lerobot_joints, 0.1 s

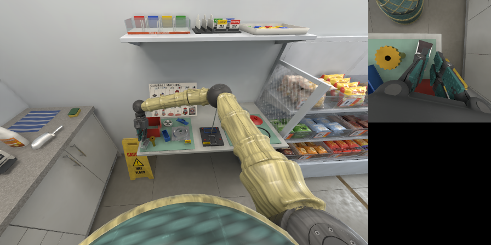R joints 90 13 72 80 113 72 -93, 733 135 86, -28 15 -95, 46 89 1, 14. Torso joints 775. Base. Head -14 44. Camera 129 -20 767, 70 -17 -69, -24 -97 0
{"j1.pos": 89.9, "j2.pos": 13.1, "j3.pos": 71.9, "j4.pos": 80.2, "j5.pos": 112.9, "j6.pos": 71.6, "j7.pos": -92.5, "grip.pos": 12, "t1.pos": 774.8, "forward.pos": 0.0, "left.pos": 0.0, "turn_left.pos": 0.0, "pan.pos": -13.9, "tilt.pos": 44.0}

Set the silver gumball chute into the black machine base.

{"j1.pos": 88.3, "j2.pos": 12.8, "j3.pos": 71.3, "j4.pos": 79.2, "j5.pos": 112.0, "j6.pos": 70.3, "j7.pos": -93.3, "grip.pos": 12, "t1.pos": 774.8, "forward.pos": 0.0, "left.pos": 0.0, "turn_left.pos": 0.0, "pan.pos": -13.9, "tilt.pos": 44.0}
